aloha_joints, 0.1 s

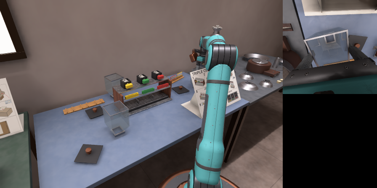R joints 59 21 79 0 80 -56, 473 -698 157, 0 0 -100, 6 100 0, 104. Base. Camera -47 526 668, 60 -62 -50, -72 -69 -1
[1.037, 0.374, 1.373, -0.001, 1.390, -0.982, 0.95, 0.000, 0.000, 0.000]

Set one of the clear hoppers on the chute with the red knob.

[1.037, 0.373, 1.363, -0.001, 1.402, -0.982, 0.86, 0.000, 0.000, 0.000]
